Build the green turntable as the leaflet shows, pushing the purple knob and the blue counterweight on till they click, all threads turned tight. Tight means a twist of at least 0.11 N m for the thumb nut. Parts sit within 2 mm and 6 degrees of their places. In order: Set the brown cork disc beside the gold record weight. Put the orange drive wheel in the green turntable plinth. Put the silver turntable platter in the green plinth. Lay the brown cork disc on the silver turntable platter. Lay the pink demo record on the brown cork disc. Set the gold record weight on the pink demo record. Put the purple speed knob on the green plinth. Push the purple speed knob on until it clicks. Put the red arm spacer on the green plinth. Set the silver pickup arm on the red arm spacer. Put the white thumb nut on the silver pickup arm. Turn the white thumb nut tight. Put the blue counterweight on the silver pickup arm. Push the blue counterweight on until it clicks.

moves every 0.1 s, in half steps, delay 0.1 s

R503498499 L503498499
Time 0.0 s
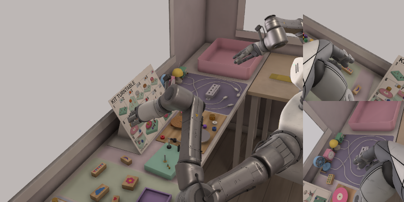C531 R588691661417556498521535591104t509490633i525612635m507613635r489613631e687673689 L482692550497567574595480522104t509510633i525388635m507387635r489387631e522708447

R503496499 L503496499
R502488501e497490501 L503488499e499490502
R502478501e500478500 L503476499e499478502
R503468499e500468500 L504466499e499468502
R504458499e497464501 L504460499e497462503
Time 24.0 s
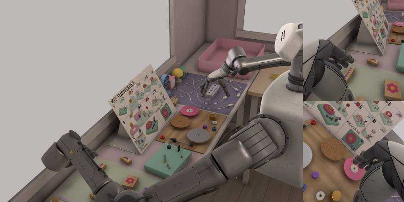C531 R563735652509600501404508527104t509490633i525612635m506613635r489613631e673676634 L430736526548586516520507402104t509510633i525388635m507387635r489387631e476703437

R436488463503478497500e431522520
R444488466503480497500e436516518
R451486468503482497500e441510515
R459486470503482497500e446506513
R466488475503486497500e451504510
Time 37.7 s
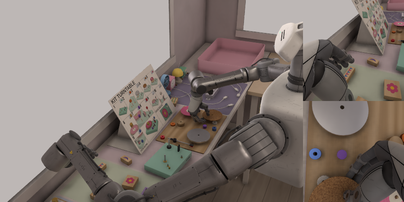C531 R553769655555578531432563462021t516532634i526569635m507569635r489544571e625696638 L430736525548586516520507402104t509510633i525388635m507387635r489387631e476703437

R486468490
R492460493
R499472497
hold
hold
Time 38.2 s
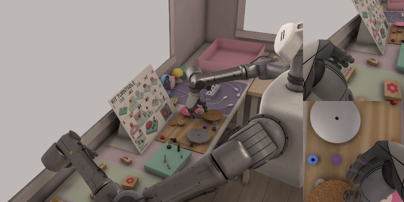C531 R550762654555578531432563462021t516532634i526569635m507569635r489544571e623693639 L430736525548586516520508402104t509510633i525388635m507387635r489387631e476703437

hold
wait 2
R499492497
R496490499
R496492499
hold
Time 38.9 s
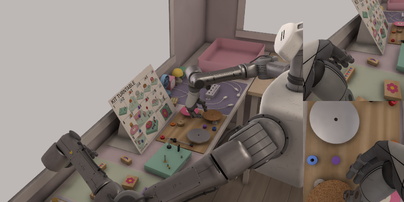C531 R549761654555578531432563462021t516532634i526569635m507569635r489544571e623693639 L430736525548586516520507402104t509510633i525388635m507387635r489387631e476703437

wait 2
Rt500498501i500502501
Rt498490502i498513503m499492494
Rt496475502i496527502m499480475
Rt494465499i492535498m499479458
Rt495469497i492529496m502489457
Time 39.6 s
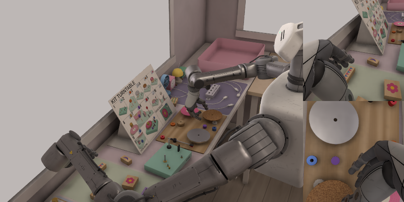C531 R549761654555578531432563462040t512515637i523590638m505553617r489544571e622693639 L430736525548586516520507402104t509510633i525388635m507387635r489387631e476703437

Rm501497475
hold
Rm500501496
hold
R498494499499506502500t501505500i500496501
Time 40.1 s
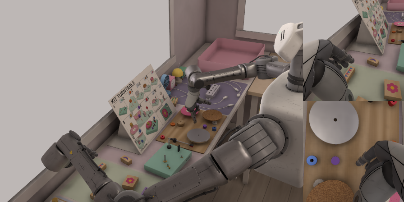C531 R549761654555578531432563462073t509490633i516613634m507547582r489544571e622693639 L430736525548586516520507402104t509510633i525388635m507387635r489387631e476703437

R494486500498516506500t501508500i500493501m500500499
R489482501497528510500t502510500i500491501
R484486499494538513500t502510500i500491500
R479490500495542515500t502510499i500490500
R477492501497546518500t502510495i500490497
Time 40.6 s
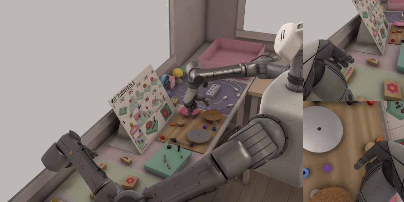C531 R545758653554583515420556478054t511503634i516600635m507547580r489544571e623693639 L430736525548586516520508402104t509510633i525388635m507387635r489387631e476703437

R475494501497548518500t503510492i500490493
R473496498499546516500t503510490i500490491
R471498497501546517500t502510493i500491491
R472500496503546518500t502510497i500490495
R471500497505546518500t500503501i500500501
